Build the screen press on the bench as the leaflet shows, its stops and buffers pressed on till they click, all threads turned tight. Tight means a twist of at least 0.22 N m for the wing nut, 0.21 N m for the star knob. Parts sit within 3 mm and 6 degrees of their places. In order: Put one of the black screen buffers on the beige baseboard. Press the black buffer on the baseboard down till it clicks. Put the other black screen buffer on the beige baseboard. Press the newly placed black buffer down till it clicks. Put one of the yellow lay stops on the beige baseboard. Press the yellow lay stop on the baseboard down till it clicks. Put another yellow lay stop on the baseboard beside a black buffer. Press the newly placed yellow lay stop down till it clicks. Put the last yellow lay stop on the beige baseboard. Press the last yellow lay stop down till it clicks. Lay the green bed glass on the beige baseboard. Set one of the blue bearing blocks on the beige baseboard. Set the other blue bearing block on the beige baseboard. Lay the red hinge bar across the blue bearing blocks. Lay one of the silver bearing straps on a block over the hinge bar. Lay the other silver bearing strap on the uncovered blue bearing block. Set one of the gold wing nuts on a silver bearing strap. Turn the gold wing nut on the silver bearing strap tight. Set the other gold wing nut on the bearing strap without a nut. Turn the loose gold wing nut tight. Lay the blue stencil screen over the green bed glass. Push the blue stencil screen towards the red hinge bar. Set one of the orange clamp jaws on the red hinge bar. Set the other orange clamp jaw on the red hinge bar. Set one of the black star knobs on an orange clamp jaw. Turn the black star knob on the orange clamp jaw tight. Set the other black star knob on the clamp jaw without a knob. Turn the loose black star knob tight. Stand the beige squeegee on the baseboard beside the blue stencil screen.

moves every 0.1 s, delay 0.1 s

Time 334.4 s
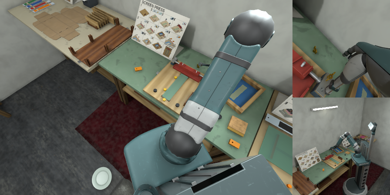C560 R608672403509599514554483583070t515489623i515604624m506544574e563555327

R497484513505508509500t500512500i500488500
R495493521507513514500t500506500i500489500
R494506527508516518500i500487500
R493517529509517519500t500503498i500488500
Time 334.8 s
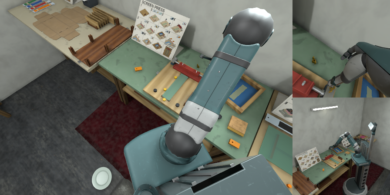C560 R606667410497598522567486573046t515504625i515586625m506544574e562553327

R493527526509517518500t500510500i500488500
R494534523507515516500t500512500i500488500
R495535517505511511500t500511500i500495500
R497530509503506506500t500510500i500495500
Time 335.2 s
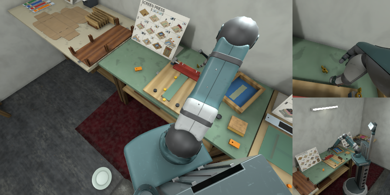C560 R603679421479592534584498554029t515513625i515571625m506544574e564563335

R499519503502503502500t500510500i500497500
R500508501t500499500i500498500
Rt500507499i501489498m500500499
Rt500505500i500499500m500499500
